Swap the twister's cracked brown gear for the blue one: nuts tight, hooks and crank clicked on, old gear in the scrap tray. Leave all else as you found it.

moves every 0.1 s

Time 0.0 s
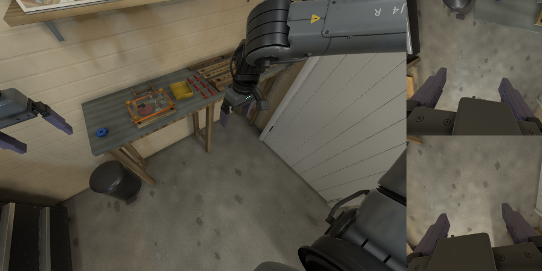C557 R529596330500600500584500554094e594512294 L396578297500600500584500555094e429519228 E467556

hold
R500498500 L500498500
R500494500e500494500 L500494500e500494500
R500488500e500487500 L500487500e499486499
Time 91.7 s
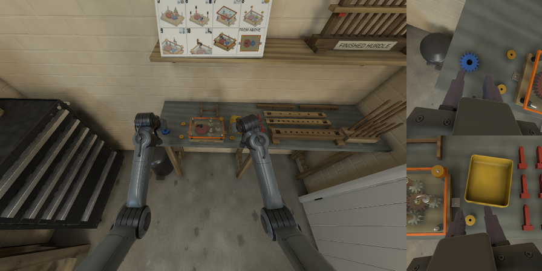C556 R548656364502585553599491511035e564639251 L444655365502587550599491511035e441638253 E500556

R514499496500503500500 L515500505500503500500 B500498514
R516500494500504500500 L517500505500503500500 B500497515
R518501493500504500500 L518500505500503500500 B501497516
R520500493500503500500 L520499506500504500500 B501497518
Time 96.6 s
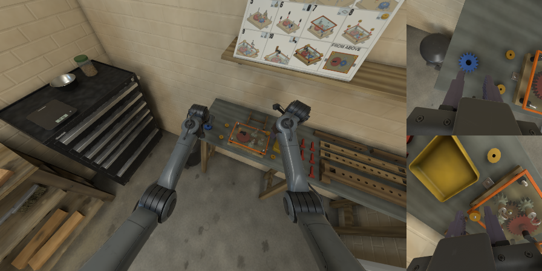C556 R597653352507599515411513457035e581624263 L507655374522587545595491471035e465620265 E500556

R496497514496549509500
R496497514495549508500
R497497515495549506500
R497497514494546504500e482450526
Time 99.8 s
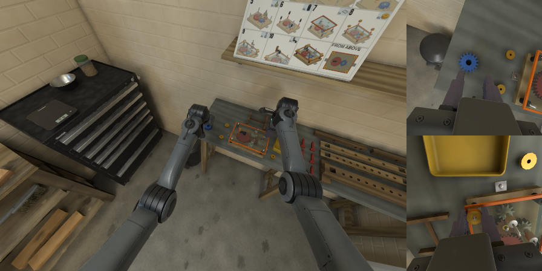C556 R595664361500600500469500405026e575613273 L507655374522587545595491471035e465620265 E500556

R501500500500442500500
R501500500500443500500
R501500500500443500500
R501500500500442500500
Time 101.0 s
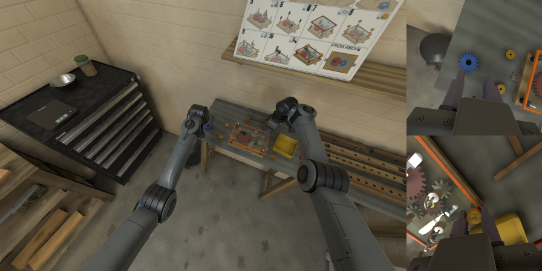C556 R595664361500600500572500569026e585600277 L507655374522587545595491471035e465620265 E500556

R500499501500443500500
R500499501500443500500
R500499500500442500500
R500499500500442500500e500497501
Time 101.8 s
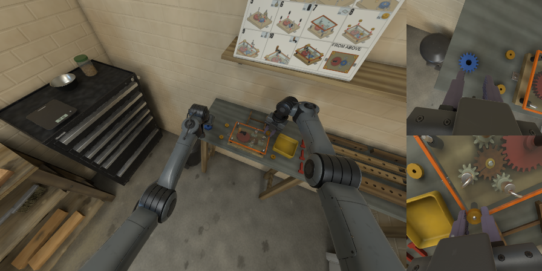C556 R595664361500600500419500558026e586592279 L507655374522587545595491471035e465620265 E500556

R500499500499445500510
R500499500500461500500
R501499500500480500500
R501499500500492500500
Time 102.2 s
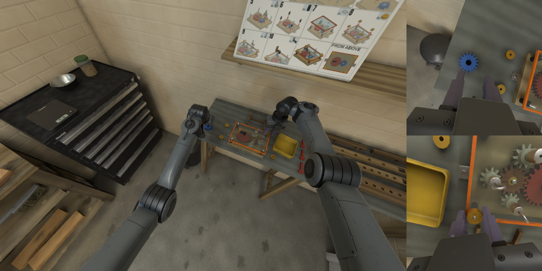C556 R595664361500600500401500512035e586592279 L507655374522587545595491471035e465620265 E500556

hold
hold
hold
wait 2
R499500500500525500500
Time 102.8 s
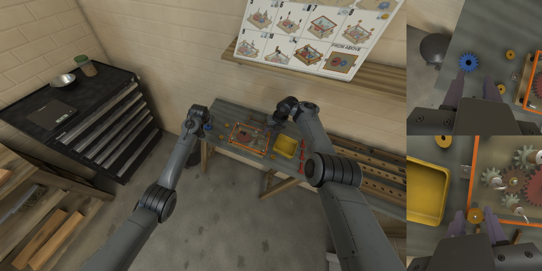C556 R595664361500600500401500517036e586592279 L507655374522587545595491471035e465620265 E500556

R499500500500549500500e499512497
R500501500500557500500
R500501499500558500500
R500500500500558500500
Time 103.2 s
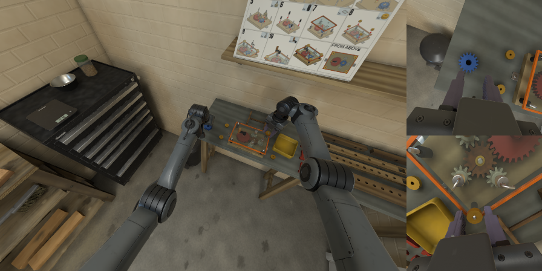C556 R595664361500600500449500586036e586597277 L507655374522587545595491471035e465620265 E500556

R500500500500558500500e493522494
R500501500500558500500
R500501499500558500500
R500500500500558500500
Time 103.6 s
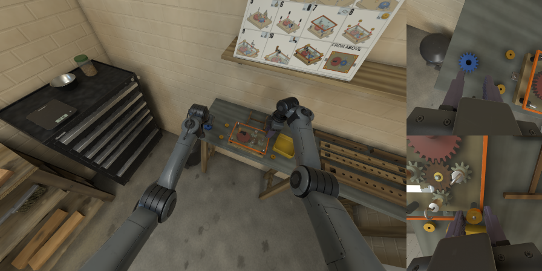C556 R595664361500600500535500594036e582607275 L507655374522587545595491471035e465620265 E500556

R500500500500557500500
R499500500500557500500
R500500500500558500500
R500500500500558500500
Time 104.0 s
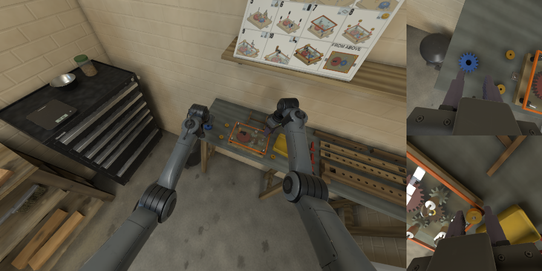C556 R595664361500600500595500533036e578612272 L507655374522587545595491471035e465620265 E500556

R500500500500557500500
R500500500500557500500
R500500500500558499500
R500500501500558500500
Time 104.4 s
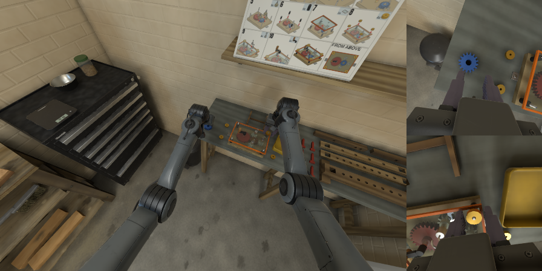C556 R595664361500600500585500448036e576614272 L507655374522587545595491471035e465620265 E500556

R500500501500557500500
R500500500500557500500
R500500500500558500500
R500500500500558500500
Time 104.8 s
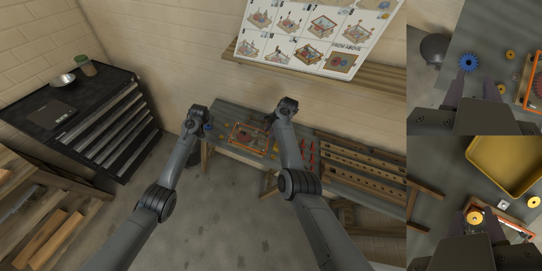C556 R595664361500600500513500401036e574610275 L507655374522587545595491471035e465620265 E500556

R500499500500557500500
R500500500500557500500
R500500500500558500500
R500499500499558500500
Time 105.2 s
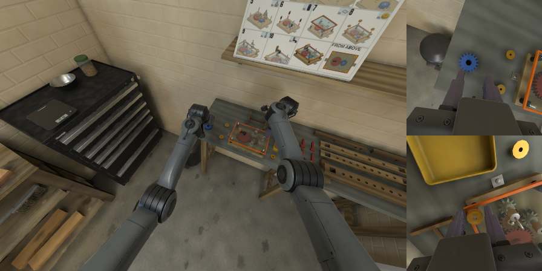C556 R595664361500600501432500427036e571601279 L507655374522587545595491471035e465620265 E500556

R500499500499557500500
R500500500500557500500
R500501500500558500500e500489503
R500500500500558500500e501496501
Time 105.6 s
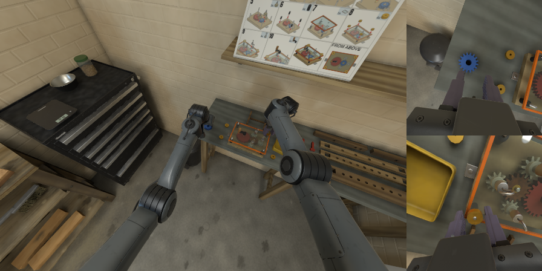C556 R595664361500600500400500506036e570593282 L507655374522587545595491471035e465620265 E500556

R500499500500554499479
R500500500500538500500
R500500500500520500500
R501500500500508500500
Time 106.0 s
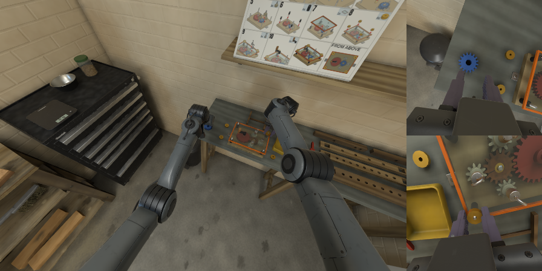C556 R595664361500600500415500552025e570591282 L507655374522587545595491471035e465620265 E500556

R500500500
hold
hold
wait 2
R500500500500476500500e499507498
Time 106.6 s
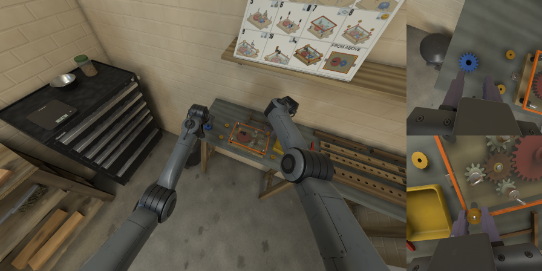C556 R595664361500600500415500552025e570591282 L507655374522587545595491471035e465620265 E500556

R500501500500451500500
R501501500500443500500
R501501500500442499500
R501501500500442499500e502522493
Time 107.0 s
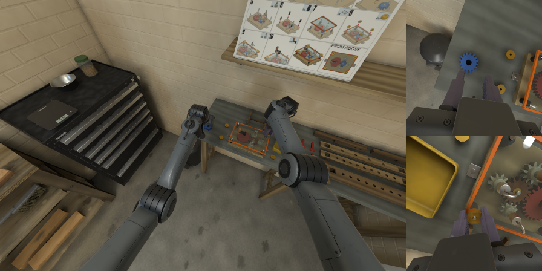C556 R595664361500600500403500475024e570597281 L507656374522587545595491471035e465620265 E500556

R501501500500442500500
R501501500500441500500
R501501500500442500500
R501501500500442500500
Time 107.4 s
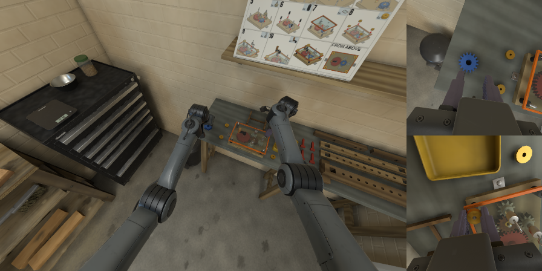C556 R595664361500600500458500409024e572606277 L507655374522587545595491471035e465620265 E500556

R501501500500442500500
R501501500500442500500
R501501500500442500500
R501501500500442500500
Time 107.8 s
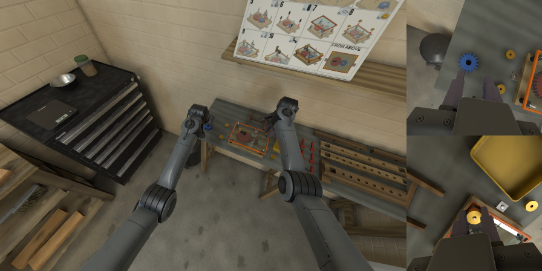C556 R595664361500600500543500410024e575612273 L507655374522587545595491471035e465620265 E500556

R501501500500441500500
R501501501500442500500
R501501501500442500500
R501501501501442500500
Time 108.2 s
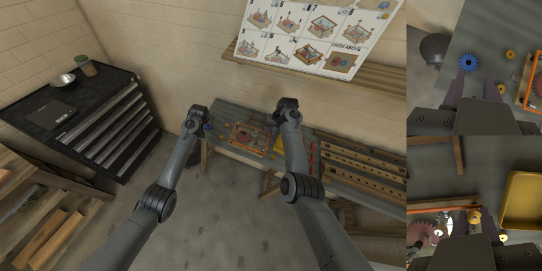C556 R595664361500600500597500476024e577613272 L507655374522587545595491471035e465620265 E500556

R501501501501442500500
R501501501500442500500
R501501501500442500500
R501501501500441500500
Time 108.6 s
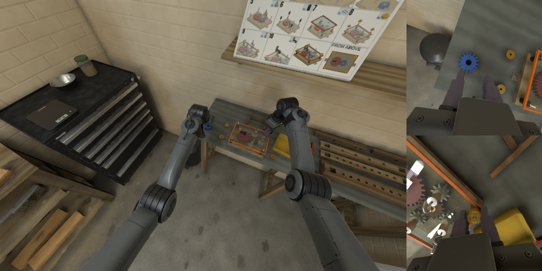C556 R595664361500600500580500560024e580610274 L507655374522587545595491471035e465620265 E500556

R500501501500442500500
R500501501500442500500
R500501501500442500500
R500501500500442500500
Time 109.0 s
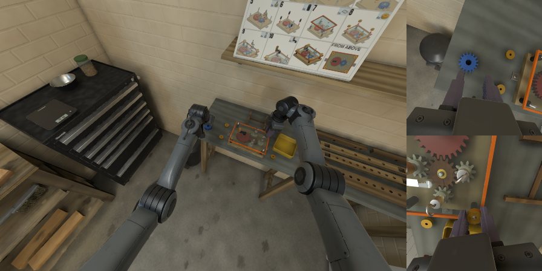C556 R595664361501600500504500600024e584601276 L507655374522587545595491471035e465620265 E500556

R500501500500442500500
R500501500500442500500
R500501500500442500500
R500500500500442500500e501492502
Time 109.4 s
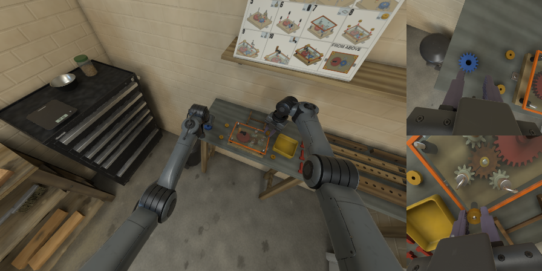C556 R595664361500600500425500567024e586593279 L507655374522587545595491471035e465620265 E500556

R500500500500445500511e500500500
R500501500500461500500
R501501500500480500500
R501501500499492500500
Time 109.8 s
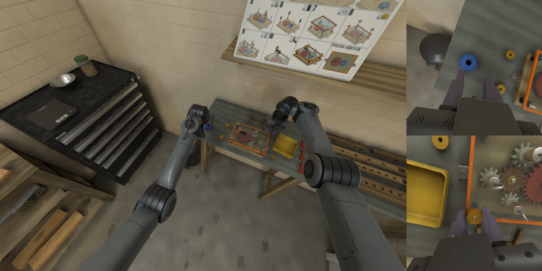C556 R595664361500600500401500514035e586593279 L507655374522587545595491471035e465620265 E500556

hold
hold
hold
hold
hold
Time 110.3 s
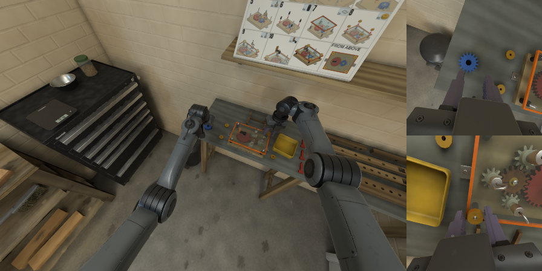C556 R595664361500600500401500512035e586592279 L507655374522587545595491471035e465620265 E500556

R500499500501525500500
R500500500501549500500e500513496
R500501500500557500500
R499501500500558500500
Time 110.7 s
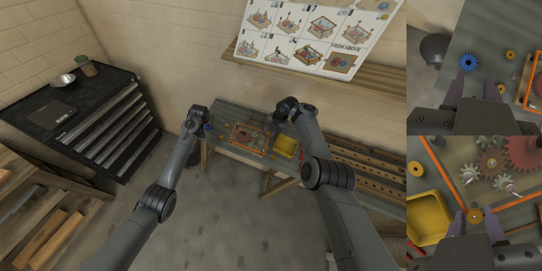C556 R595664361500600500431500573035e586596278 L507656374522587545595491471035e465620265 E500556

R499500500500558500500e495521494
R500500499500558500500
R500500499500558500500
R500500500500558500500
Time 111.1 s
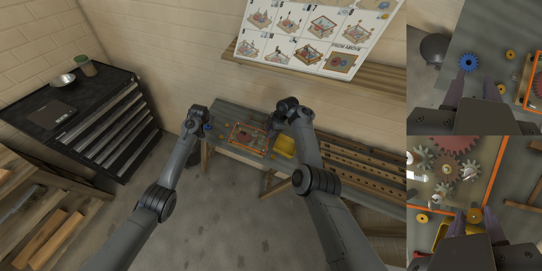C556 R595664361500600500513500599035e583605275 L507655374522587545595491471035e465620265 E500556

R500500500500558500500
R500501500500558500500
R499500500500557500500
R500500500500557500500
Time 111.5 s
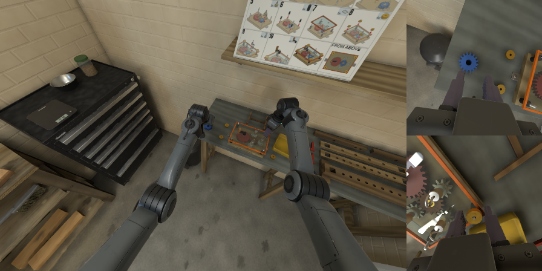C556 R595664361500600500585500553035e579612273 L507655374522587545595491471035e465620265 E500556

R500500500500558500500
R500500501500558499500
R500500501500557499500
R500500500500557500500
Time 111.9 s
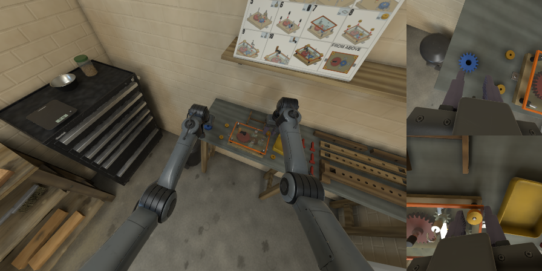C556 R595664361500600500595500468035e576613272 L507655374522587545595491471035e465620265 E500556

R500500500500557500500
R500500500500558500500
R500500500500558500500
R500500500500557500500
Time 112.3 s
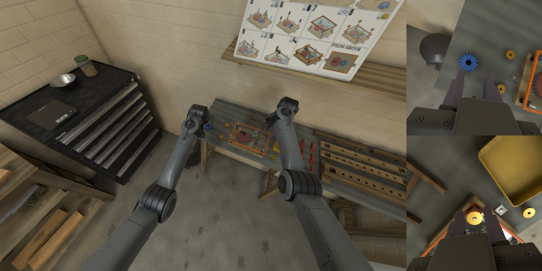C556 R595664361500600500535500406035e574611274 L507655374522587545595491471035e465620265 E500556

R500500500500557499500
R500499500500558499500
R500500500500558500500
R500500500500557500500
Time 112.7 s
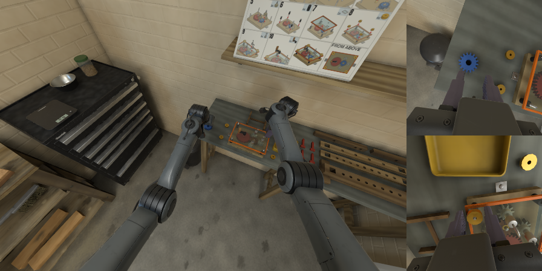C556 R595664361500600500449500414035e571603278 L507655374522587545595491471035e465620265 E500556

R500500500500557500500
R500500500500557500500
R500500500500557500500
R500499500500558500500e500489503
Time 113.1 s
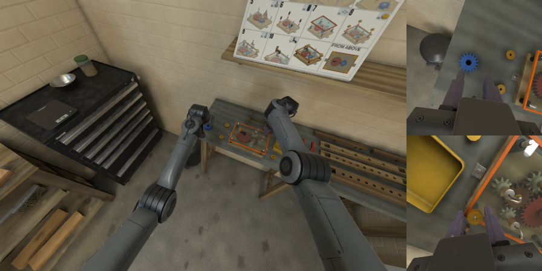C556 R595664361500600500401500483035e570594282 L507655374522587545595491471035e465620265 E500556

R500500500500558500500e501497501
R500500500500555500480
R500500500500538500500
R500499501500520500500
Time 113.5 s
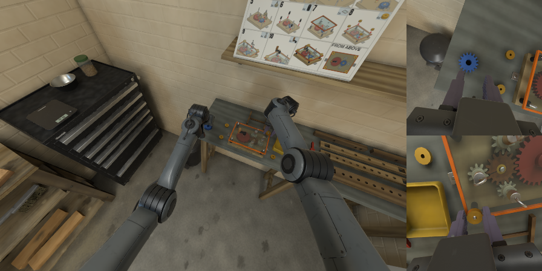C556 R595664361500600500413500549027e570591282 L507655374522587545595491471035e465620265 E500556

R500500500500508500500
hold
hold
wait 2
R500501500500475500500e500507498
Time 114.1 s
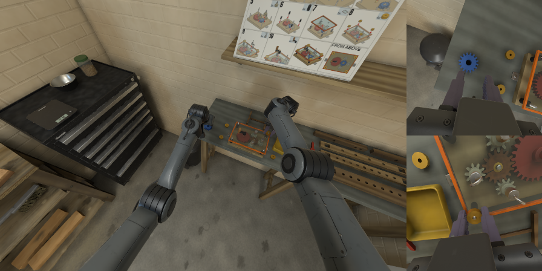C556 R595664361500600500415500553026e570591282 L507655374522587545595491471035e465620265 E500556

R500501500500451500500
R501501500500443500500
R501501500500441500500e501517495
R501501500500441500500
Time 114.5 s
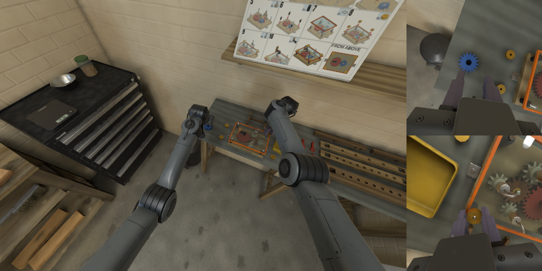C556 R595664361500600500403500475026e570597281 L507656374522587545595491471035e465620265 E500556

R501501500500442500500
R501501500500441500500
R501501500500441500500e507525488
R501501500500441500500
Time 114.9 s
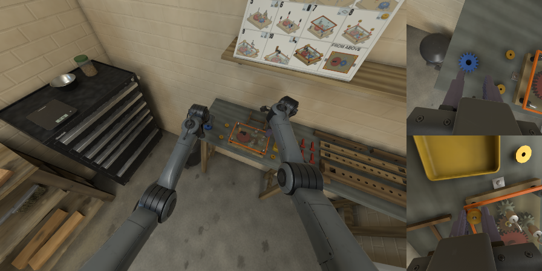C556 R595664361500600500457500410026e572606277 L507655374522587545595491471035e465620265 E500556

R501501500500441499500
R501501500501442499500
R501501500500442500500
R501501500500441500500
